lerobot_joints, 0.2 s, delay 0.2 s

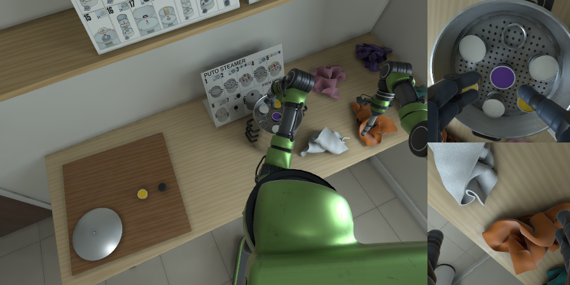R joints -4 58 21 3 -115 4, 696 -173 180, 7 1 -100, 100 0 7, 126, tips 0 -75 146, 12 74 147, -12 74 147. L joints -6 24 92 -25 -93 -136, 628 203 236, -7 -8 -99, 70 70 -11, 45, tips 0 31 145, 12 -30 146, -12 -30 146. Torso joints 733. Base. Camera 13 306 1131, 41 13 -90, 21 -98 -5
{"right_j1.pos": -4.0, "right_j2.pos": 58.2, "right_j3.pos": 21.5, "right_j4.pos": 2.9, "right_j5.pos": -115.4, "right_j6.pos": 4.3, "right_grip.pos": 100, "right_thumb_x.pos": 0.0, "right_thumb_y.pos": -74.9, "right_thumb_z.pos": 145.6, "right_index_x.pos": 11.5, "right_index_y.pos": 73.6, "right_index_z.pos": 146.7, "right_middle_x.pos": -11.5, "right_middle_y.pos": 73.6, "right_middle_z.pos": 146.7, "left_j1.pos": -5.5, "left_j2.pos": 24.4, "left_j3.pos": 92.1, "left_j4.pos": -25.3, "left_j5.pos": -92.7, "left_j6.pos": -135.9, "left_grip.pos": 35, "left_thumb_x.pos": 0.0, "left_thumb_y.pos": 31.2, "left_thumb_z.pos": 145.0, "left_index_x.pos": 11.5, "left_index_y.pos": -30.5, "left_index_z.pos": 146.5, "left_middle_x.pos": -11.5, "left_middle_y.pos": -30.4, "left_middle_z.pos": 146.4, "t1.pos": 733.0, "forward.pos": 0.0, "left.pos": 0.0, "turn_left.pos": 0.0}

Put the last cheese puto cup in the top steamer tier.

{"right_j1.pos": -4.0, "right_j2.pos": 58.2, "right_j3.pos": 21.3, "right_j4.pos": 2.9, "right_j5.pos": -115.3, "right_j6.pos": 4.3, "right_grip.pos": 100, "right_thumb_x.pos": 0.0, "right_thumb_y.pos": -74.8, "right_thumb_z.pos": 145.6, "right_index_x.pos": 11.5, "right_index_y.pos": 73.6, "right_index_z.pos": 146.8, "right_middle_x.pos": -11.5, "right_middle_y.pos": 73.6, "right_middle_z.pos": 146.8, "left_j1.pos": 5.3, "left_j2.pos": 14.3, "left_j3.pos": 106.7, "left_j4.pos": -24.1, "left_j5.pos": -95.8, "left_j6.pos": -141.1, "left_grip.pos": 35, "left_thumb_x.pos": 0.0, "left_thumb_y.pos": 31.4, "left_thumb_z.pos": 145.0, "left_index_x.pos": 11.5, "left_index_y.pos": -30.7, "left_index_z.pos": 146.5, "left_middle_x.pos": -11.5, "left_middle_y.pos": -30.2, "left_middle_z.pos": 146.4, "t1.pos": 733.0, "forward.pos": 0.1, "left.pos": -0.1, "turn_left.pos": 0.0}
